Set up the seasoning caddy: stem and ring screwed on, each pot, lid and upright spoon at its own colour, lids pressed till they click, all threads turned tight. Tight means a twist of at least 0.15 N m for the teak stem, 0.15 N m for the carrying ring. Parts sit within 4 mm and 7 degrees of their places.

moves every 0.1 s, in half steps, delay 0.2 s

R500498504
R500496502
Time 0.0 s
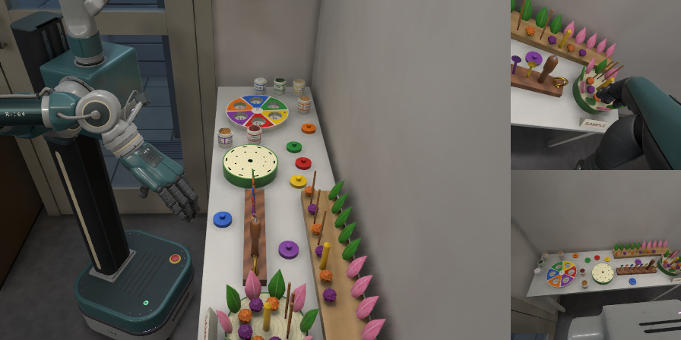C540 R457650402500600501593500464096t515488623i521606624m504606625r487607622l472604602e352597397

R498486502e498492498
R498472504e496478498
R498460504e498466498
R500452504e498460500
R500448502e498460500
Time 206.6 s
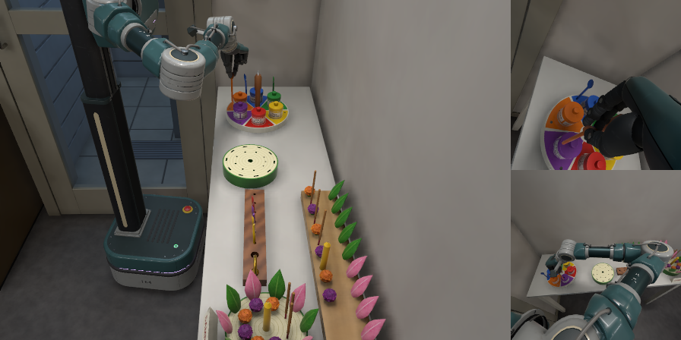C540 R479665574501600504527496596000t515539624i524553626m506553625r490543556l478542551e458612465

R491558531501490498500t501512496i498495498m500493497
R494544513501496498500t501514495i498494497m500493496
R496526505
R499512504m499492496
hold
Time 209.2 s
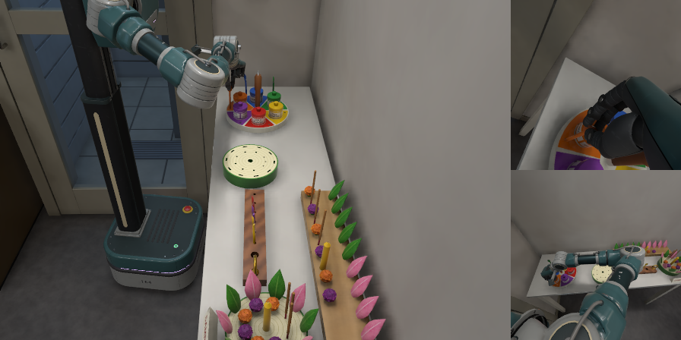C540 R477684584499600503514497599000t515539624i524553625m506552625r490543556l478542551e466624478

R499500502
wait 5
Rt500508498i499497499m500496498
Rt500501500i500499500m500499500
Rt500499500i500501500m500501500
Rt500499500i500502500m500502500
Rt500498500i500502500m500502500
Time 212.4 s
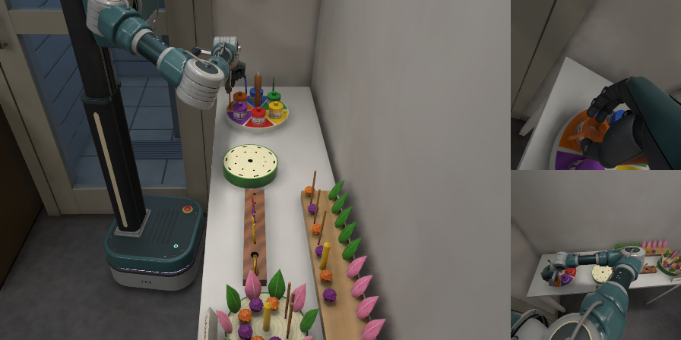C540 R477684584499600503514497599028t515525624i524568625m507569625r490540566l478539559e466625478

R508470427498520499500
R508480407498524499500
R510490399499526502500
R511496395499526502500
R511498395498526499500
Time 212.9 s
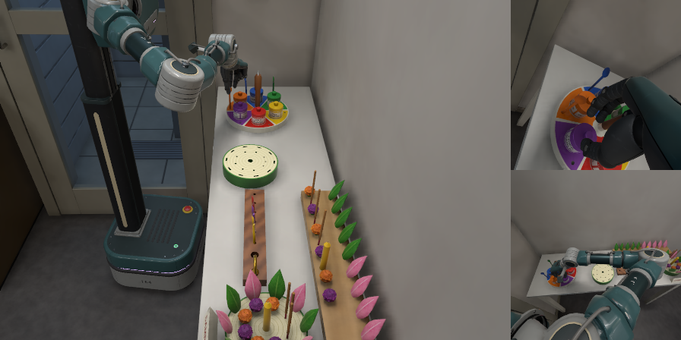C540 R479676566500600503529497596028t515525624i524568625m507569625r490540566l478539559e456619465

R511498395498528499500e405466446
R511498395498528501500e407468455
R511496395498528501500e408476465
R511496395498526499500e408478472
R511498395498526499500
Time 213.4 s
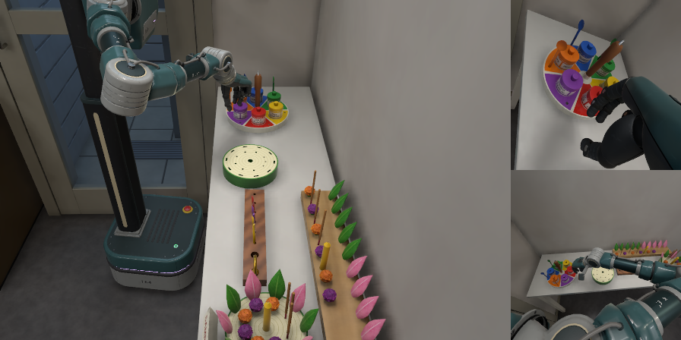C540 R483676537500600502552498585028t515525624i524568625m507569625r490540566l478539559e431611449

R511498395499526502500
R511498395499528502500
R511496395498528499500
R511496395498526499500
R511496395498526499500
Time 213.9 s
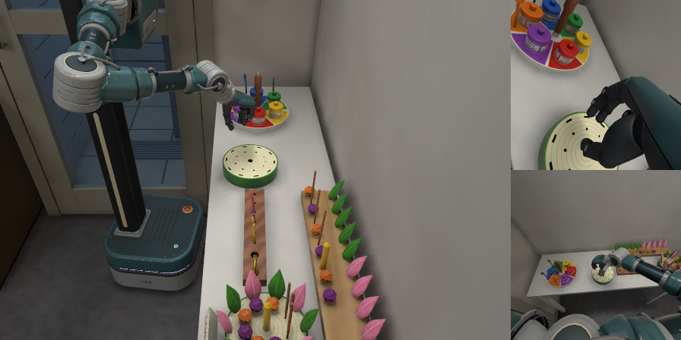C540 R488675506500600502573499568028t515525624i524568625m507569625r490540566l478539559e406605443

R511496395498528499500
R511496395498528501500
R511496395498526501500
R511496395498526499500
R511496395500528500500
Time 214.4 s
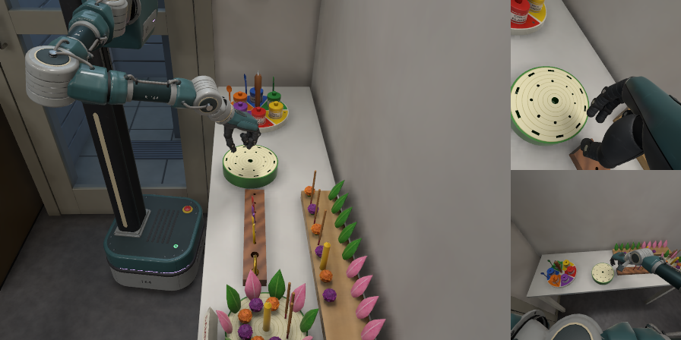C540 R492674477500600501588500548028t515525624i524568625m507569625r490540566l478539559e396602443

R511496395500528500500
R511496395498528499500
R511496395498528499500
R511496397498526501500
R510496399498526501500
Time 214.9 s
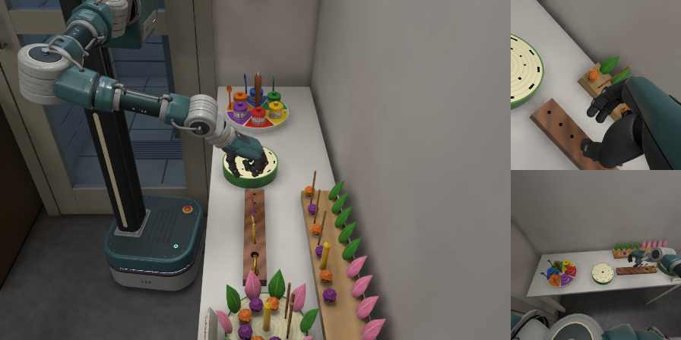C540 R496674448500600501597500524028t515525624i524568625m507569625r490540566l478539559e394602443

R512498408498524499500
R508504421498520499500
R505512447498514499500
R502518471498508499500
R499514489
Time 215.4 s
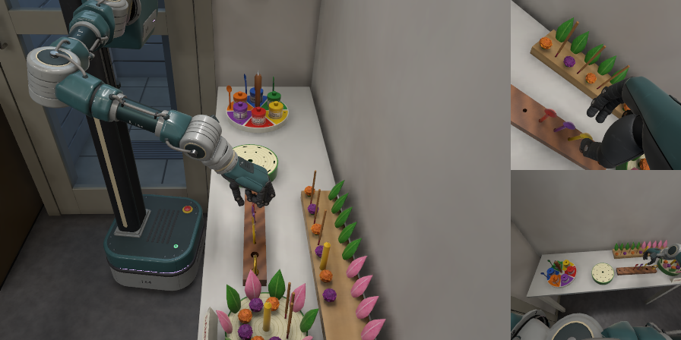C540 R499675425499600501600501505028t515525624i524568625m507569625r490540566l478539559e399603443

hold
hold
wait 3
R499496504
hold
R499496504
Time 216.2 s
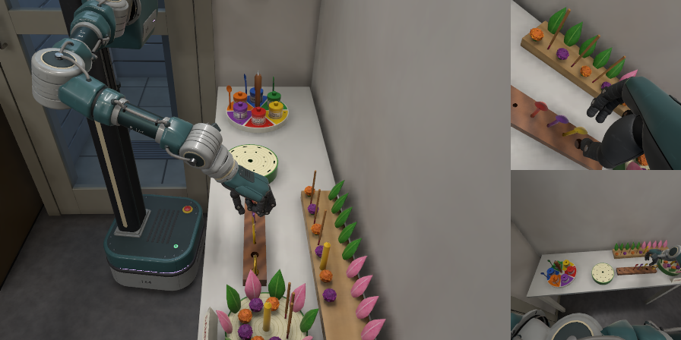C540 R499677423499600500600501503028t515525624i524568625m507569625r490540566l478539559e400604443

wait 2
R507506504t500505500i500495500m500495500
R515514504
R513524504i500495500m500495500
R503528503t500504500i500495500m500495500
R497526503i500495500m500495500
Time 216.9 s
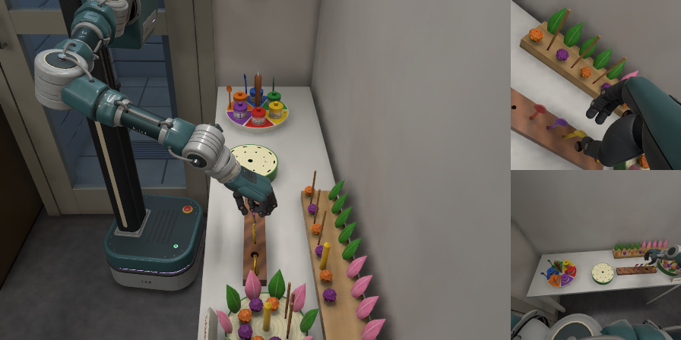C540 R501678424500600500600500503021t515529624i524565625m507565625r490540566l478539559e402604443

R497518503t500503500i500495500m500495500
R497510503t500504500i500495500m500495500
Rt500504500i500495500m500495500
Rt500504500i500494500m500495500
Rt500504500i500494500m500495500
